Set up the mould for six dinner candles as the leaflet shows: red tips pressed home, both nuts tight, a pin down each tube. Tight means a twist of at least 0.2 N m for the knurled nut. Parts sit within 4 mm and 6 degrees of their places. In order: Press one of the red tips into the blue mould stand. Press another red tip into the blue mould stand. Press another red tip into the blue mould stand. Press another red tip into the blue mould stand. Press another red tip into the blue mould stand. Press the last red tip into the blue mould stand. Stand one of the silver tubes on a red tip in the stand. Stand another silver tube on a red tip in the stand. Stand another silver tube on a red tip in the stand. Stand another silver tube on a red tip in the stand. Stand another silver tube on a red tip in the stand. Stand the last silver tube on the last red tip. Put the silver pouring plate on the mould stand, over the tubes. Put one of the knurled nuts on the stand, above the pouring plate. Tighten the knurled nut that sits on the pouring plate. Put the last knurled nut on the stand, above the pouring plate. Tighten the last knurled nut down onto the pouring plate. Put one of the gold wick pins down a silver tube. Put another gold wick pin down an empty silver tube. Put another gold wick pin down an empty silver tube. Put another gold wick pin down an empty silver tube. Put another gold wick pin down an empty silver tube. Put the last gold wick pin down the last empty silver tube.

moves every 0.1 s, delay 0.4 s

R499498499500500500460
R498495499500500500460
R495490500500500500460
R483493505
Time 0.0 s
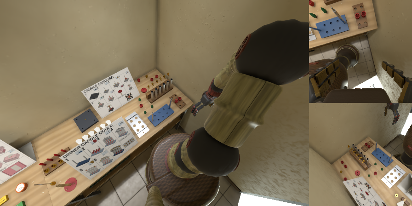C560 R579693346500600499591501542132e550538295

R465503511
R451512517
R445515520501500501460
R443516521501500501460
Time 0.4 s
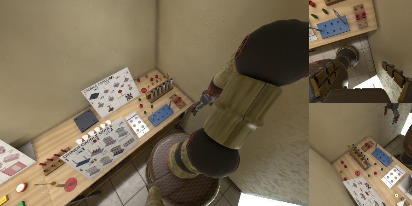C560 R576691348500600499591500542131e547537294

R442515521501500502460
R442516520501499502460
R443517519501499502460
R444519519501500502464
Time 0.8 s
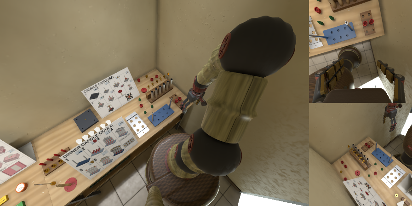C560 R557696355501600499591500542105e543539299

R444520520
R444522520
R445523520
R446524520
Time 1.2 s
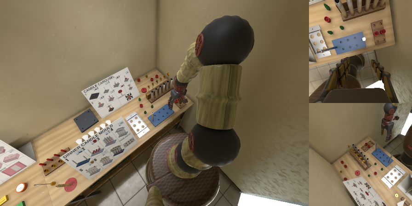C560 R534704364501600499591499542068e535544310

R446525520
R447527519
R448528519
R448528519
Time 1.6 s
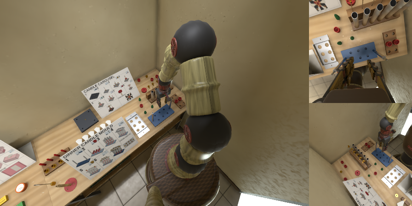C560 R511714373501600499591499542046e523552322

R448527519
R450526519
R454525518
R467522513
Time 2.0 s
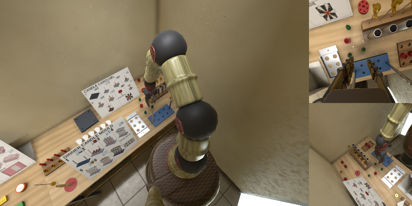C560 R486727382501600499591499542046e506567335

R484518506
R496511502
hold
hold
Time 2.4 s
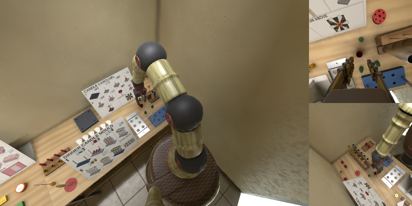C560 R468738389501600499591499542046e494580341

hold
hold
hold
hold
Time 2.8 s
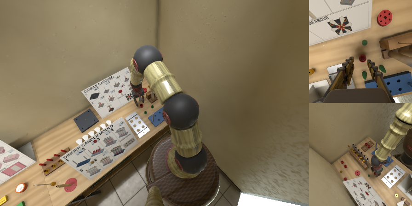C560 R466741390500600499591500542046e493582342

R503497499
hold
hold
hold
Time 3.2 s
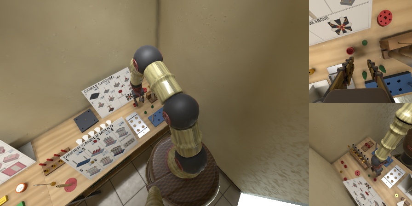C560 R466742390500600500591500542046e493582342

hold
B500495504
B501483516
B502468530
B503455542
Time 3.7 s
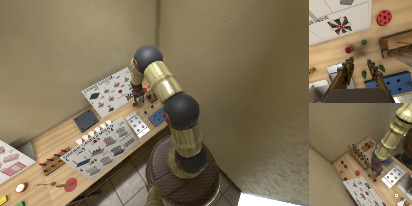C560 R466741390500600500591500542046e493582342

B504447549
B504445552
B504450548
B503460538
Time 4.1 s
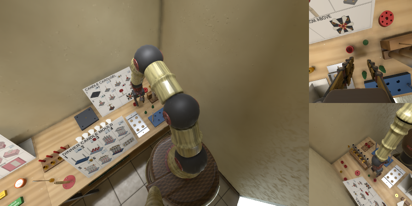C560 R469741391500600500591500542046e497582344

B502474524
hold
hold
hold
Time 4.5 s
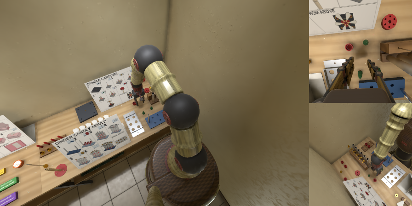C560 R465741390500600499591501542046e491582342

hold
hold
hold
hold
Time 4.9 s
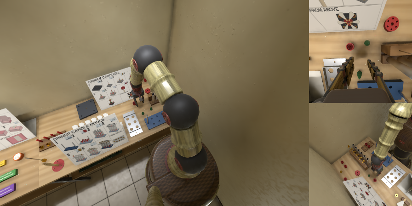C560 R466741389500600499591500542046e492582341

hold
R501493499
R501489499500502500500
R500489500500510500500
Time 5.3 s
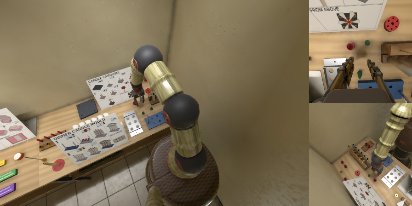C560 R466741390500600500591500542046e493582342

R500497500500517500500
R500511500501515500500
R500523500500508500500
R501523499500503500500
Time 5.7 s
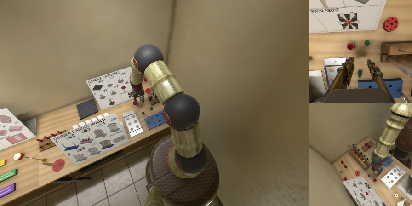C560 R467739390500600500592500539046e494580341

R502515499
R502505499
hold
R501498499
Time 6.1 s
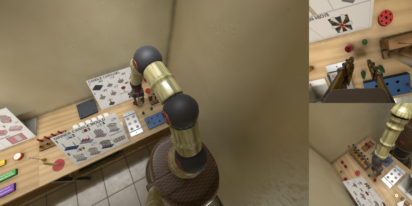C560 R466745390500600499597500523046e492586344

hold
R501498500
R501493500
R498489501
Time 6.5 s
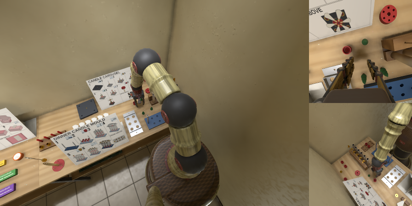C560 R466748390500600500597500522046e491587344

R486490506500499500500
R474494512500498500500
R467498515500497500500
R468501515500497501500
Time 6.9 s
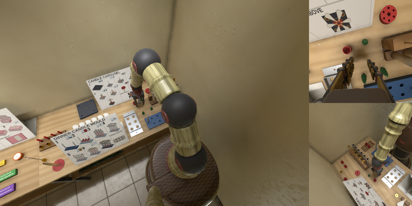C560 R466747390500600500597500523046e492587344

R481506509500498501500
R494507503
R502505499
hold
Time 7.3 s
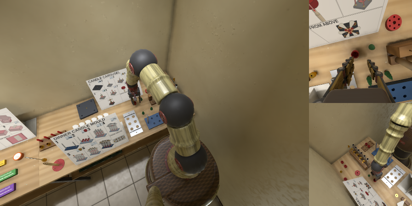C560 R455745395501600500597499526046e485590345

hold
hold
R502506500
R504512500500500500494
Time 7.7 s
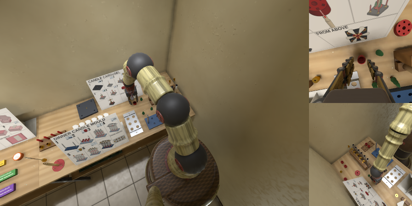C560 R452748397500600500596500527046e485593345

R504516500
R502514500500500500470
R501508499
R501502499
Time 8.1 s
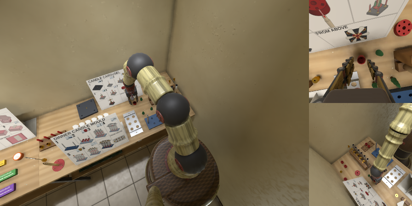C560 R451749397500600500596500527046e484594346

R501498500
hold
hold
hold
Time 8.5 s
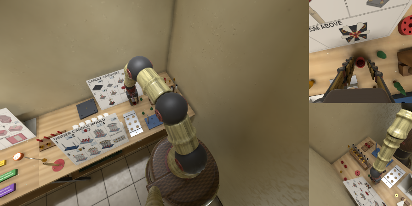C560 R452755397500600499596500527040e484599347

hold
R501491500
R502483499
R507470494
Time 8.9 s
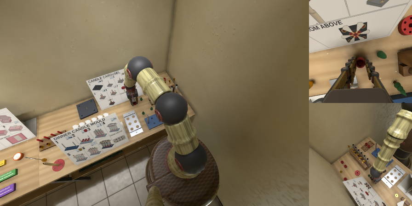C560 R452755397500600500596500527031e484599348

R515463486500502500500
R527464475500505500500
R538473465500506500500
R545482459499507500500
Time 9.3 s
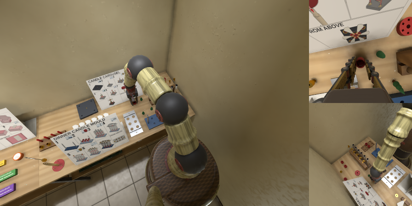C560 R453751397500600500596500527030e485593345

R545486459499508500500
R545493459499508499500
R546499458499507499500
R546505458499507499500
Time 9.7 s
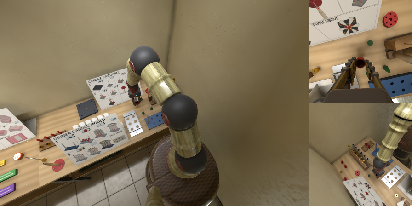C560 R462739388499600501598500521030e491580339

R542509461499507499500
R529517473499505499500
R515524487
R505524496
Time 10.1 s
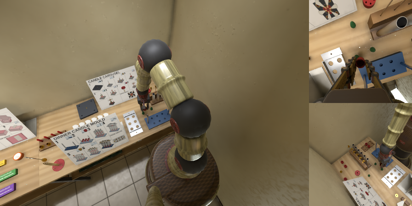C560 R480736370499600501599501510030e500570333

R501518499
R501509499
R502501498501500501500
hold
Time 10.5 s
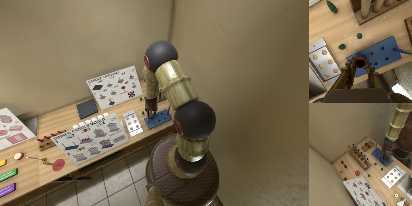C560 R492743359500600500600500503030e503573335

R501498500
hold
R500500499
R500502496
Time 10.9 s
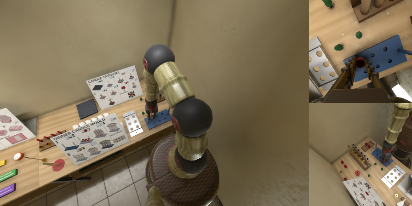C560 R493749358500600500600500503030e503577337

R500504496
R501505498
R501506499
R500507499
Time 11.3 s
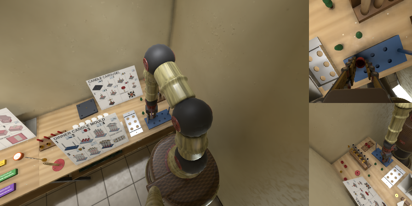C560 R493749358500600500600500503030e503578337

R500507499
R500506499
hold
R500503498
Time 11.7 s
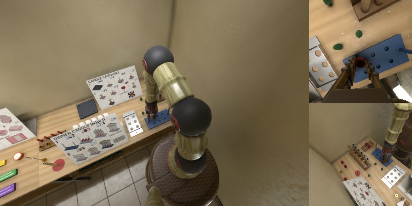C560 R492751358500600500600500503030e501580338

hold
hold
R500501498500500500514
R500500498500500500509
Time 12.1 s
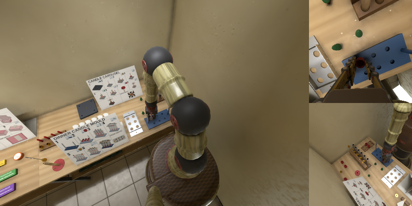C560 R492753358500600500600500503030e501581339

hold
hold
hold
R501499499
hold
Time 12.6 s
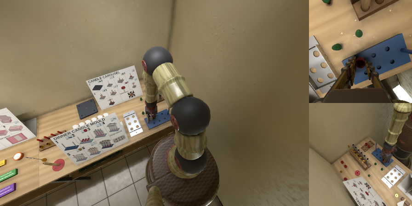C560 R492753358500600500600500503030e501581339

R501497500
R501490500
R502481501500500500507
R506472506500501500500
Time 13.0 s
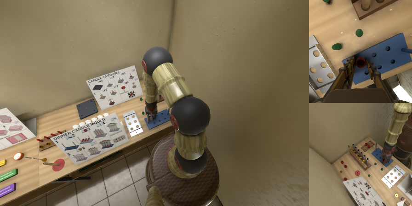C560 R493753358500600500600500503039e501581339

R512469513500503500500
R523477531500506500500
R534490546499509500500
R543498552499510500500
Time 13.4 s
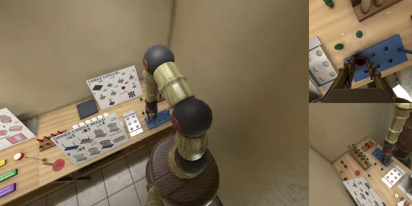C560 R493746358500600500600500503039e504575336

R549499547500511500500
R556498532501511499500
R563497518501511499500
R566496503501511499500
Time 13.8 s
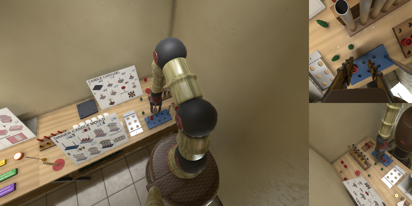C560 R503740373500600500600500493046e512572339

R566497494501511499500
R559503489500509499500
R548509490500507499500
R527515494500504498500
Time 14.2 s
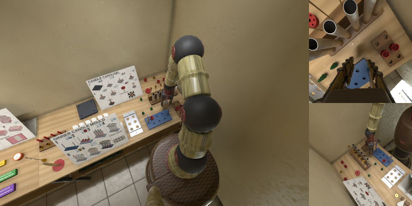C560 R530740384499600500597501476046e532574343

R509516497500502498500
R499511498
hold
hold
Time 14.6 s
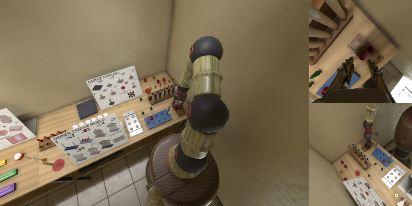C560 R549744381499600500594501466046e545577345

hold
hold
hold
hold
